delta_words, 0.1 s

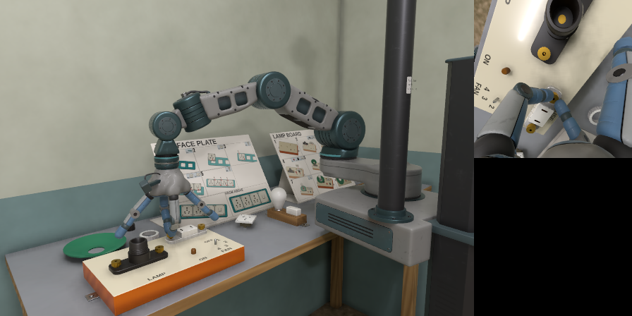R -174 301 788, 0 100 0, -45 0 89, 9, tips 0 -12 155, 121 0 141, 0 17 157, -122 0 140. Base. Camera 374, 0 15 99, 100 2 0

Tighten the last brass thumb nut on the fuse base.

R right 1 down 1 tipaway 0 close 9t500516491i493500505m500466477r508500506 B500500500
